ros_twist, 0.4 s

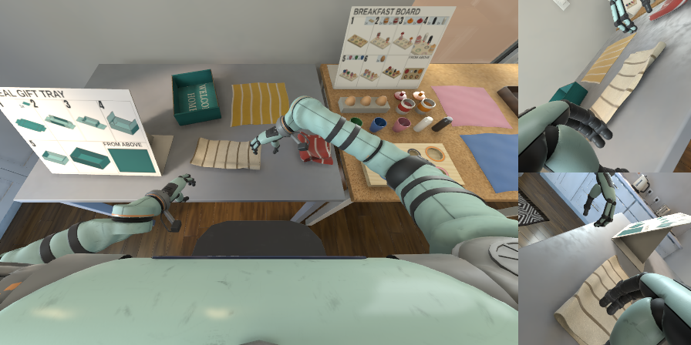R 426 -21 883, -1 3 -100, 1 100 3, 53, tips 12 7 104, 18 72 105, 3 72 105. L 286 234 857, 17 -5 -98, -95 26 -18, 36, tips 13 -15 104, 18 -64 105, 3 -64 105. Base. Head 0 60. Camera 94 1 1403, 43 0 -90, 0 -100 0

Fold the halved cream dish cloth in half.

right_twist: {linear: {x: -0.003, y: -0.003, z: 0.000}, angular: {x: -0.01, y: -0.01, z: 0.00}}
right_gripper: {position: 0.053}
right_thumb: {thumb_x: 0.000, thumb_y: 0.000, thumb_z: 0.000}
right_index: {index_x: 0.000, index_y: 0.000, index_z: 0.000}
right_middle: {middle_x: 0.000, middle_y: 0.000, middle_z: 0.000}
left_twist: {linear: {x: -0.002, y: -0.003, z: 0.001}, angular: {x: 0.01, y: 0.00, z: 0.00}}
left_gripper: {position: 0.036}
left_thumb: {thumb_x: 0.000, thumb_y: 0.000, thumb_z: 0.000}
left_index: {index_x: 0.000, index_y: 0.000, index_z: 0.000}
left_middle: {middle_x: 0.000, middle_y: 0.000, middle_z: 0.000}
cmd_vel: {linear: {x: 0.059, y: 0.094}, angular: {z: 0.000}}
head: {pan: 0.00, tilt: 0.00}
